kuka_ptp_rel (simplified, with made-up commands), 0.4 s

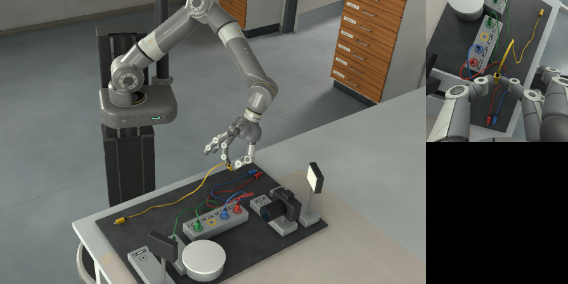R joints -88 43 -53 101 -148 -70 12, 462 314 200, 15 -38 -91, -76 -63 14, 6, tips 0 -17 175, 30 94 176, 0 12 177, -30 95 176. Torso joints 889. Base. Camera 1839 -154 1285, -79 23 -57, 25 97 4

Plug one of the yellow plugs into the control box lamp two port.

PTP_REL {A1 -3.84, A2 16.73, A3 -12.56, A4 -3.48, A5 3.03, A6 -0.62, A7 -4.13}
GRIP(0.0)
SET_torso({t1 1.0})
